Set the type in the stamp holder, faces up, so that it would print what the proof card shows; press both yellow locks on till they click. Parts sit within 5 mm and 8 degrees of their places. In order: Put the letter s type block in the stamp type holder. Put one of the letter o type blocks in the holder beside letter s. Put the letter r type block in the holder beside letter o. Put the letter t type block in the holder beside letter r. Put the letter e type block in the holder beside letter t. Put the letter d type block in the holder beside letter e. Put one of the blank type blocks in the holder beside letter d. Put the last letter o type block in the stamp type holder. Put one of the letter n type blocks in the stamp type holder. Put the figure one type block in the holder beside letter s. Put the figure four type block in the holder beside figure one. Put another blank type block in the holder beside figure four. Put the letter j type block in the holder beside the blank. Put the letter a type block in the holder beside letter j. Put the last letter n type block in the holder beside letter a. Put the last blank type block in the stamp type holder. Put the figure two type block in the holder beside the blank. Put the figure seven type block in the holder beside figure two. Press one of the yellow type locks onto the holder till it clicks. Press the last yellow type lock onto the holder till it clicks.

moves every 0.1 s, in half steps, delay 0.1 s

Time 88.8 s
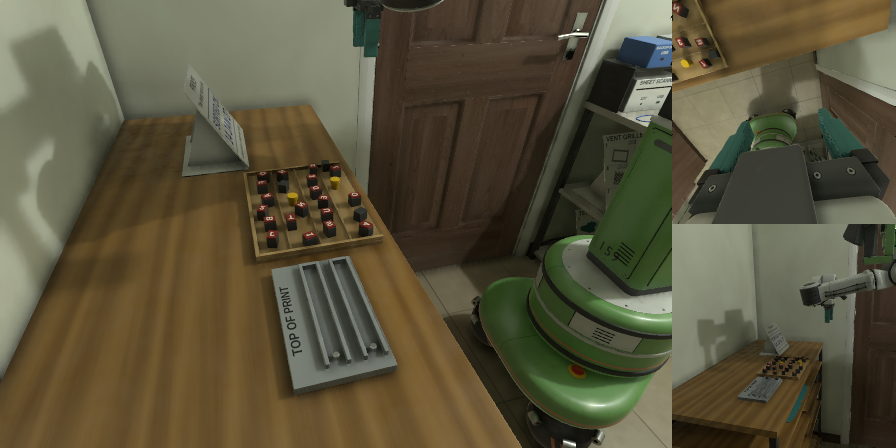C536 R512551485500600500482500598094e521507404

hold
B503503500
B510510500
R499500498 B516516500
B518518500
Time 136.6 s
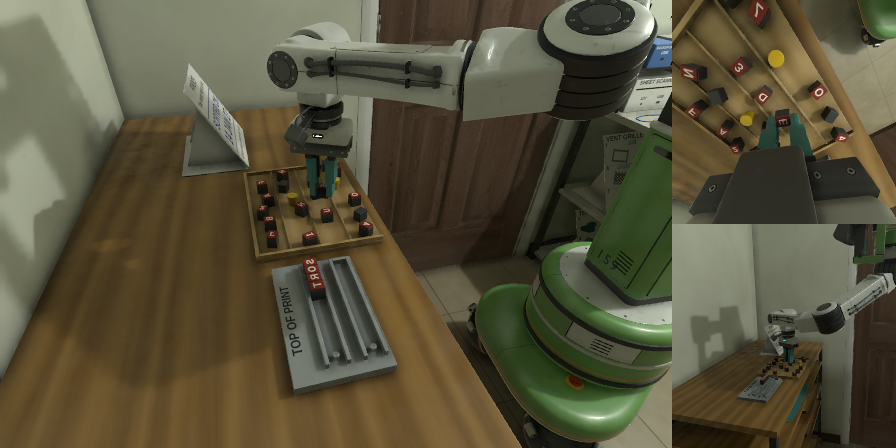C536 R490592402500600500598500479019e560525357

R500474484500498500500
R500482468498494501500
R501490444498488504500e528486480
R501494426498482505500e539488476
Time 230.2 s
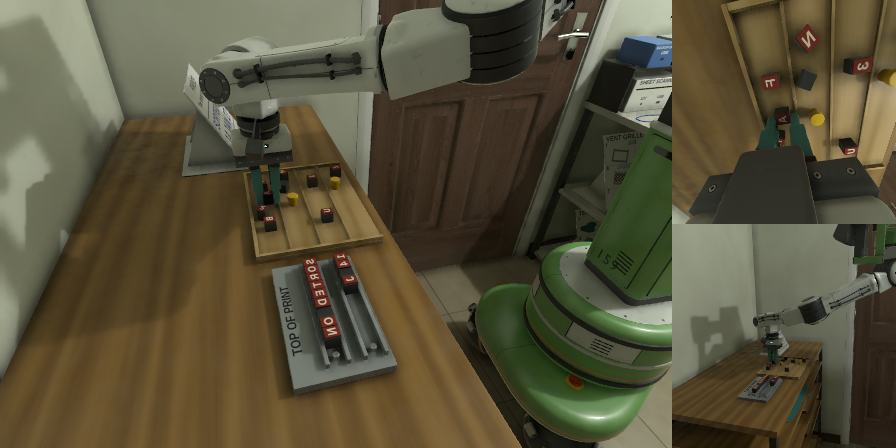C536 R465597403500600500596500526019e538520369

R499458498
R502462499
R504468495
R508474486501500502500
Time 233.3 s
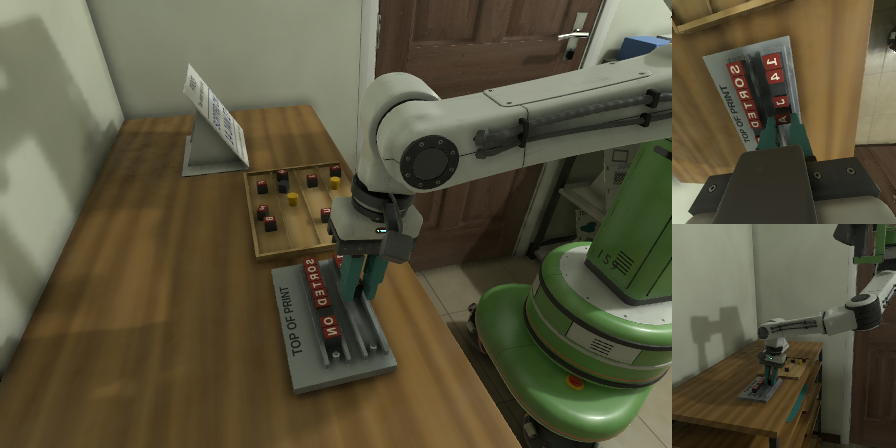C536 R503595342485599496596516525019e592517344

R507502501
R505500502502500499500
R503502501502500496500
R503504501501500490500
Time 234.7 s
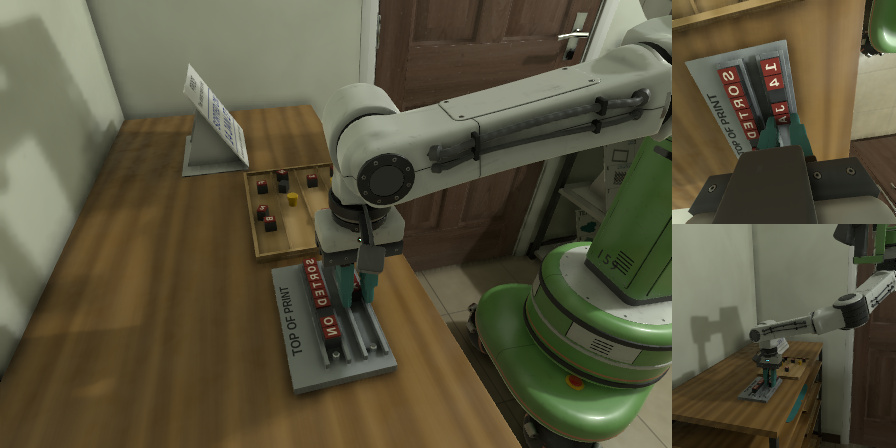C536 R503597342500600500597500525019e582517345

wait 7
R500498500
hold
R500496500
R500492500
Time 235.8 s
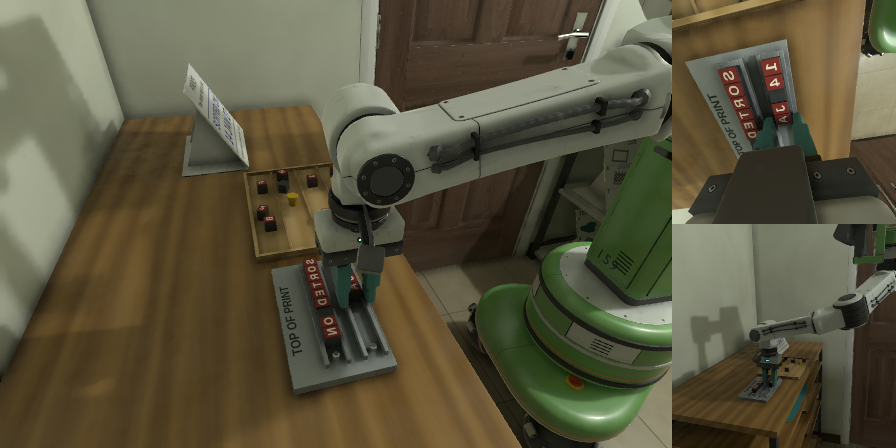C536 R503597342500600500597500525026e582517345

R500482500
R501474502
R501470502
R498470505
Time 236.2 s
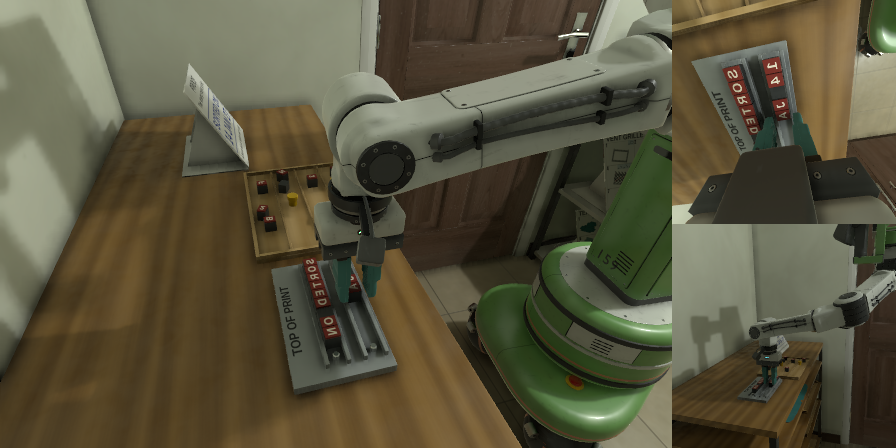C536 R503594342500600500597500525026e583515345

R494474517500490500500
R489480534500478500500e490490499
R480484555500460500500e479496503
R473488575500442500500e468506509
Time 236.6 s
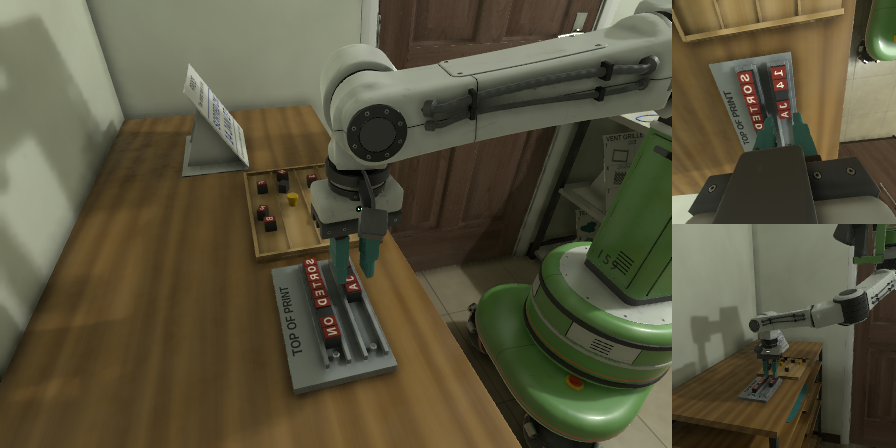C536 R501589346500600500595500532026e582513344

R466494595500428500500e456516516
R461498610500422500500e448522522
R458500616500418500500e441528529
R459500618502418499500e436528534
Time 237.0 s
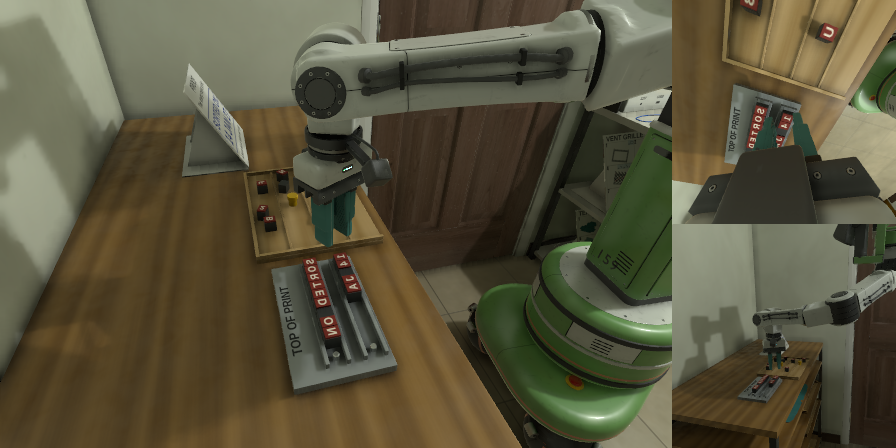C536 R494587366500600500568500574026e574515347

R460500617502418499500e434526537
R459498615500418500500
R458498616500416500500
R459500618500416500500
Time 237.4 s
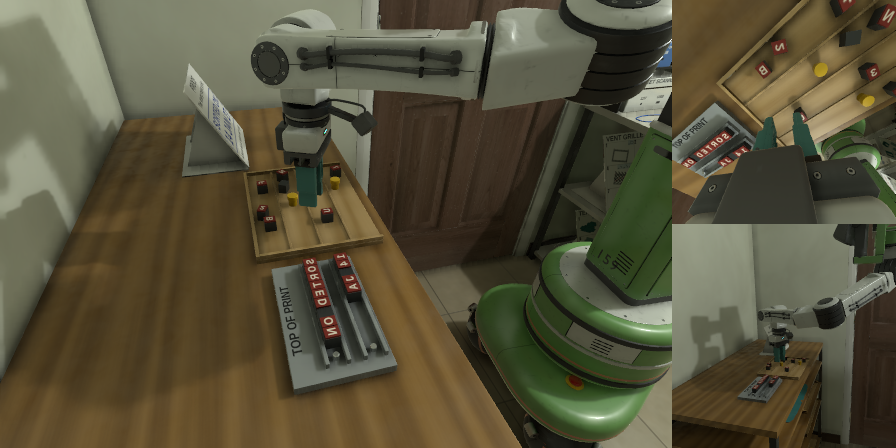C536 R485587391500600500513500599026e559521355

R459504615500418500500e431528565
R460508612500420500500e435524567
R465512600500424500500e443522567
R471516583501432502500e457522559
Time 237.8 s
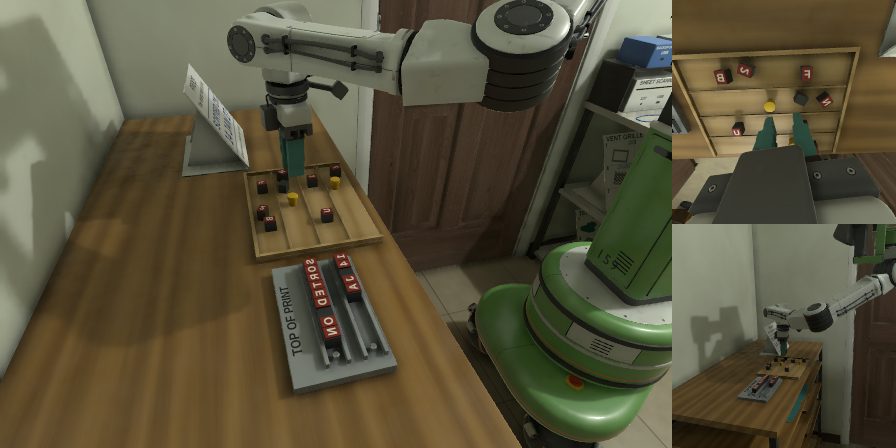C536 R475588415501600500454500589026e544528369

R479514560501450502500
R486512540500470500500
R492504518500486500500
R498500505
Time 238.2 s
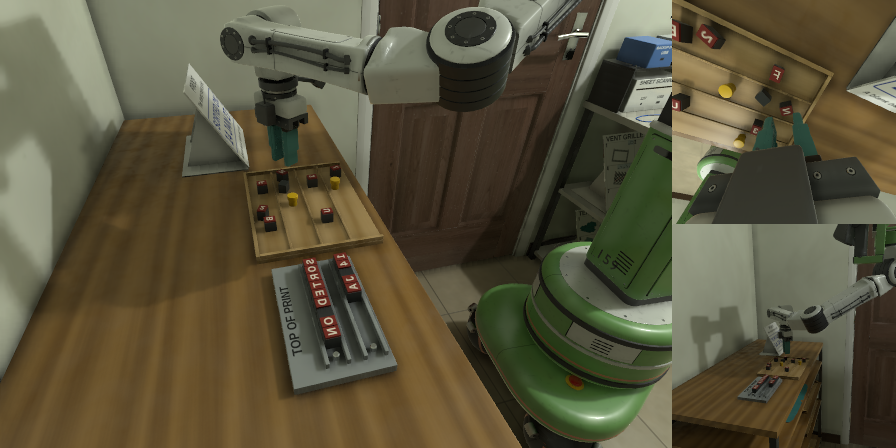C536 R470591429501600500424500565026e536531379

hold
hold
hold
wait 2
R499518498
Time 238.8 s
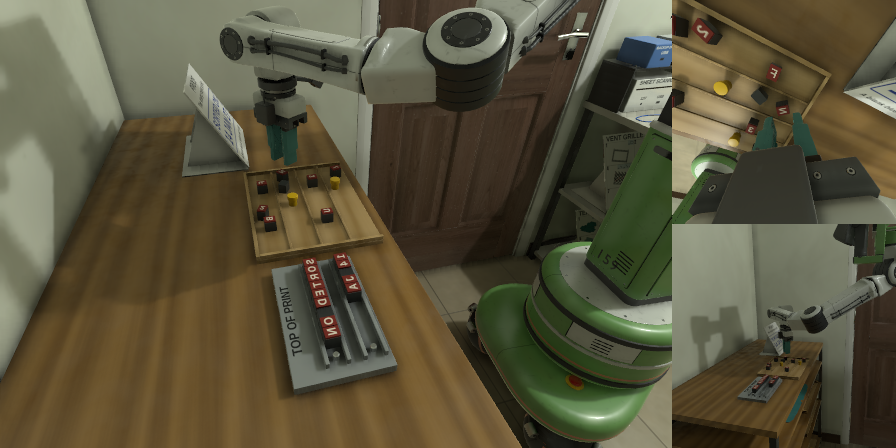C536 R470591430500600500423500564026e536532380

R501534497
R502538499
R500528500
R500516500
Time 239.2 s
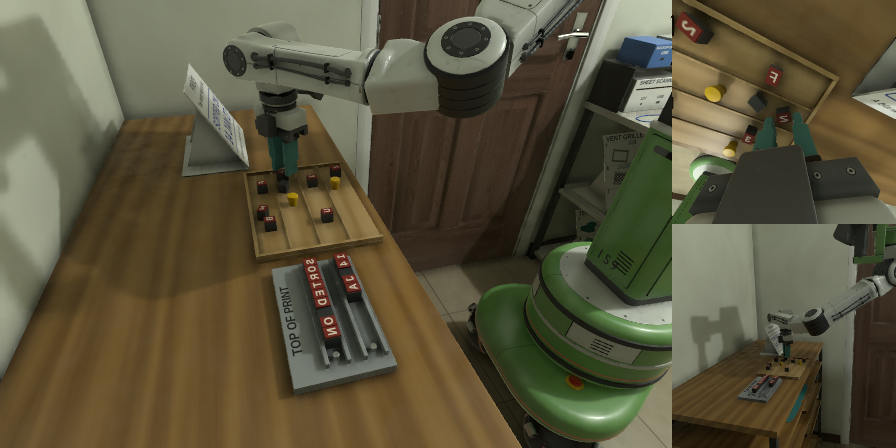C536 R470598430500600500423500564026e537534381

hold
hold
R500498500498500501474
hold
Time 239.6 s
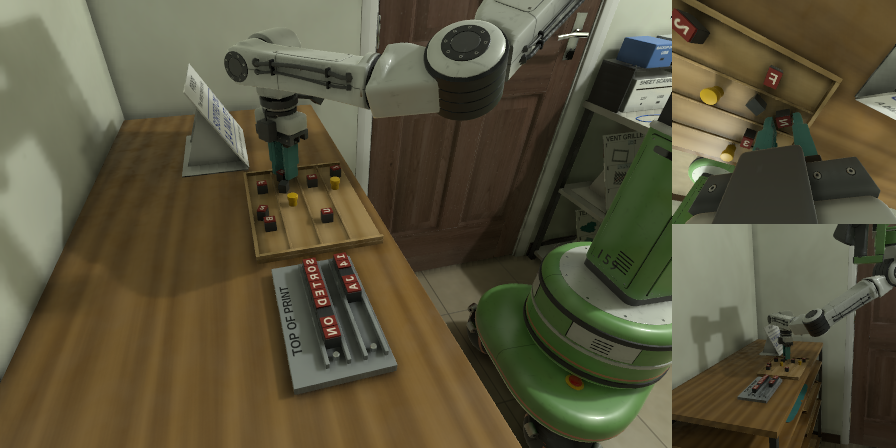C536 R470599430500600500423500564026e537535381

hold
R500500500
hold
hold
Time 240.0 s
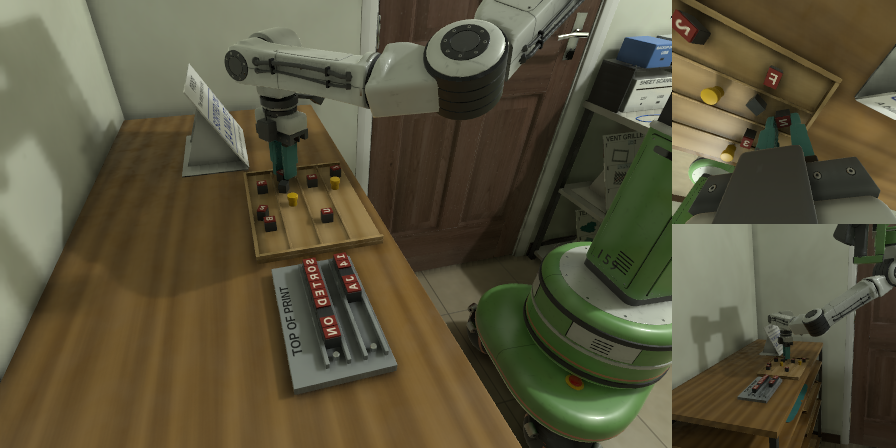C536 R470599430500600500423500564020e537535381

hold
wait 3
R500486500
R500472500
R500462500
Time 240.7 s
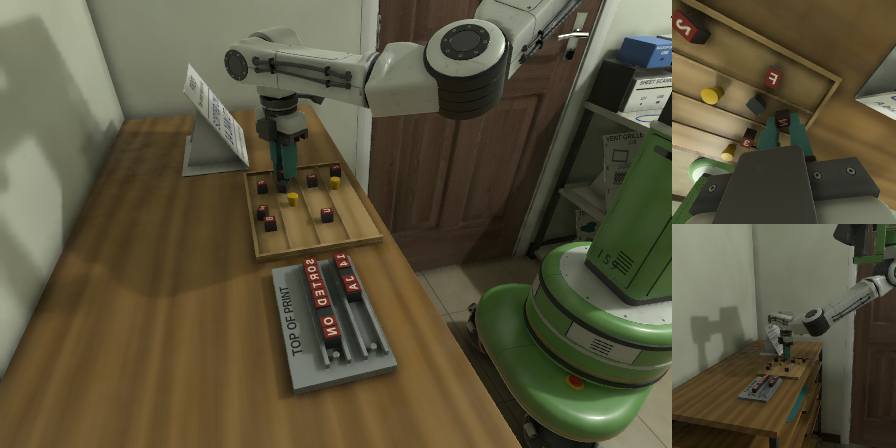C536 R470598430500600500423500564019e537535381

R500458500e494480490
R501460497e495478487
R503468494500502500500
R507476484500510500500
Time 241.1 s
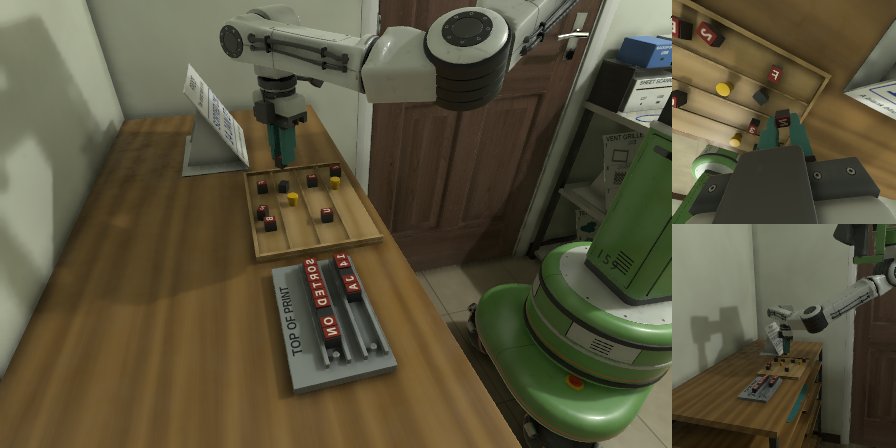C536 R470590429500600500423500564019e536531379

R512482468501522502500
R521488444499540503500
R529494421498558504500e547482441
R535498400498570504500e562476431
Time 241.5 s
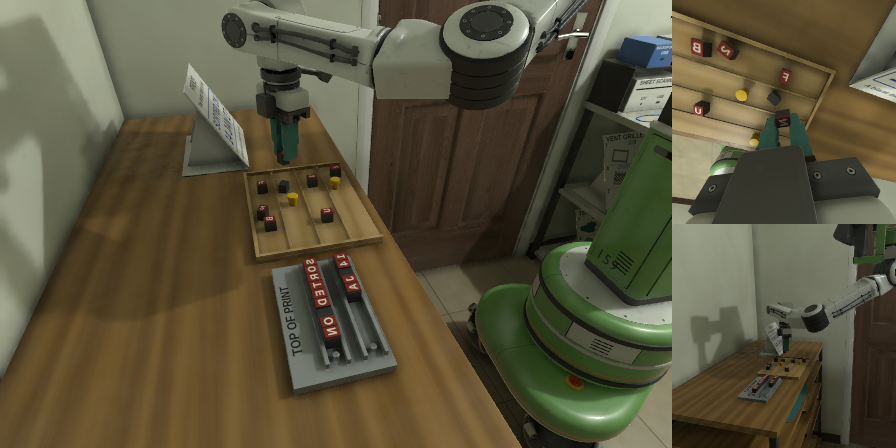C536 R473586422498600500435499576019e540529373

R541500385498578504500e575474425
R543500381495582503500e582474430
R542498380493582504500e584472437
R542498380493580504500e583468444
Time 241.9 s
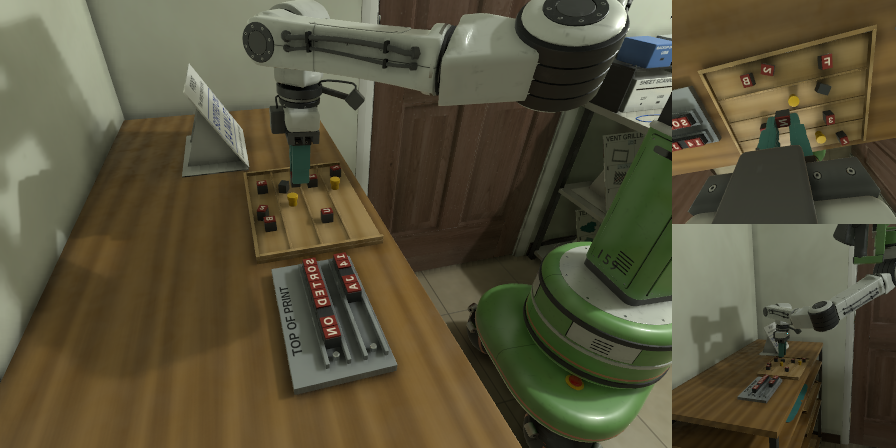C536 R481586399495600499486500599019e556524358

R544500379493580504500e584466450
R544500379490582503500
R542500380490582503500
R542502380490582503500
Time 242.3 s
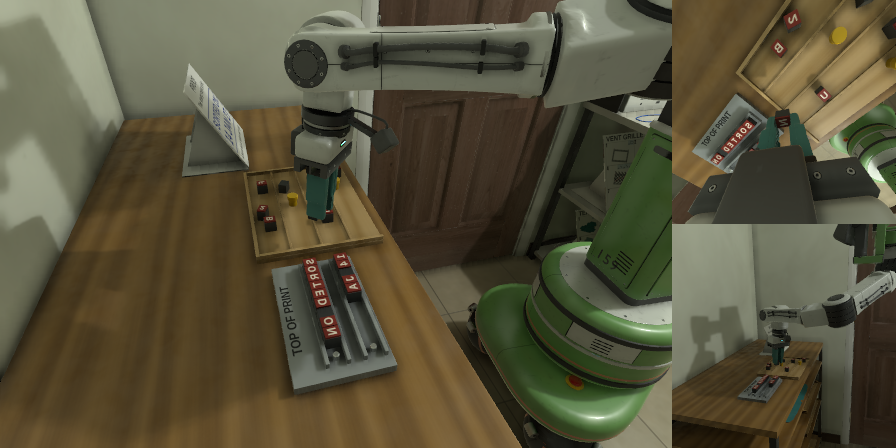C536 R491586373491600498544506589019e574517347

R541506382489580504500e569476479
R538510396489574504500e556480485
R531514413489566501500e543490491
R522514437492550502500e528496496
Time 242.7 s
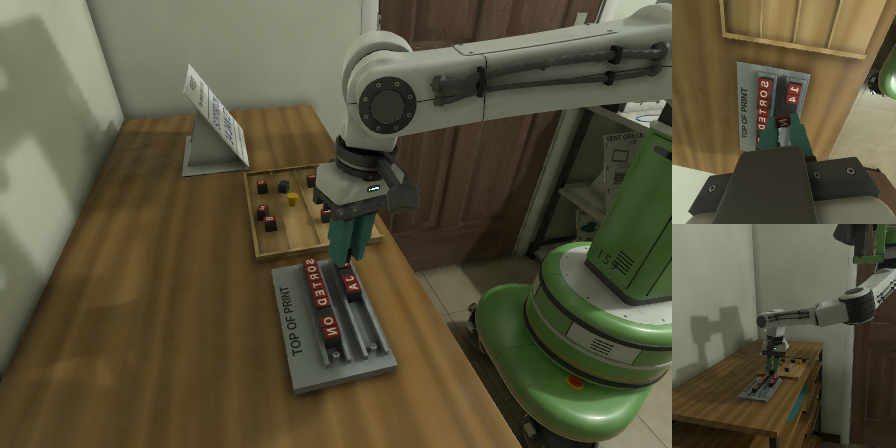C536 R500587348486599497586513550019e589512343

R516510459494532501500e515498498
R508506482496516500500
R502502495
hold
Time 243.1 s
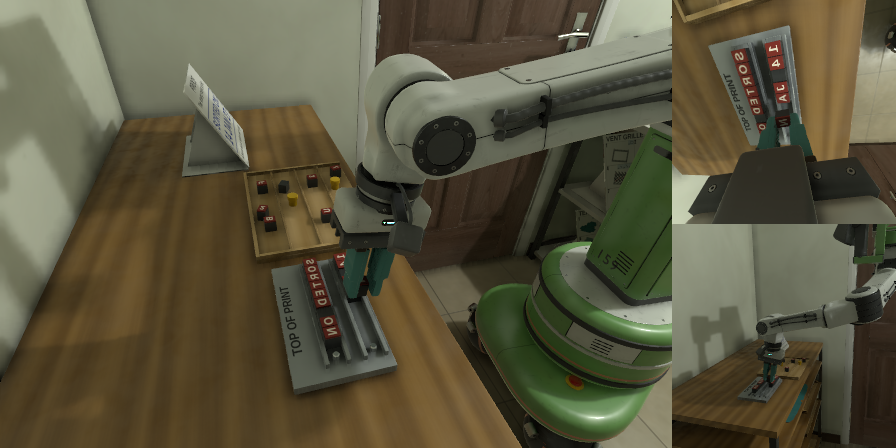C536 R504590338485599496596516525019e593511342

hold
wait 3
R499516503501500502504
R499532503
R501530502500500500500
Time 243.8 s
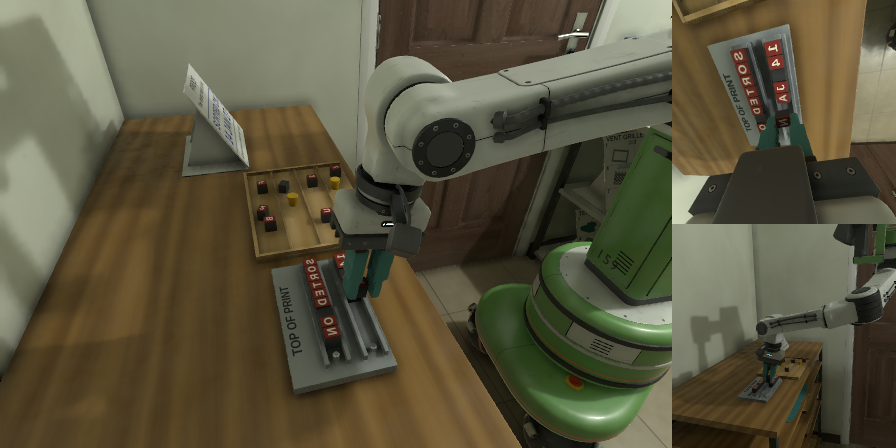C536 R504591338484599496596516525019e593512343

R503518501
R504508500
R505502502
hold
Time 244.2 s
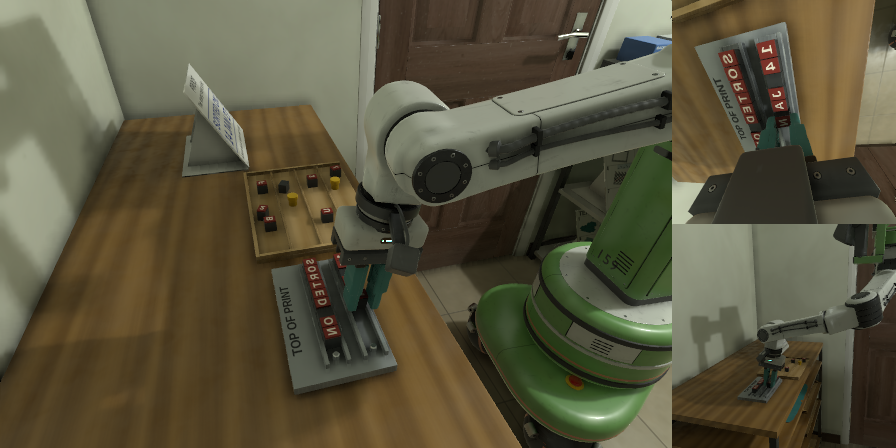C536 R504596339485599496596516525019e593515343

R504502502502500496500
R503504501503500489500
R501508502503500485500
R498510505504500479500
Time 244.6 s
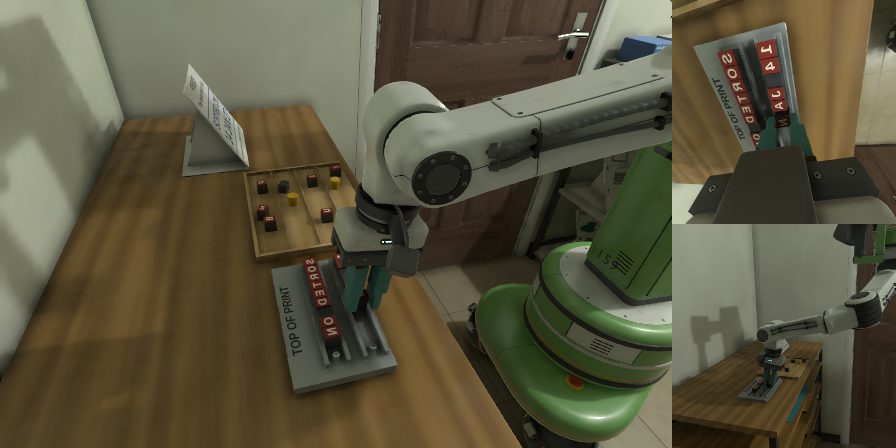C536 R504596339487599497596514525019e591515344

R497508506506500478500
R498504505504500486500
hold
hold
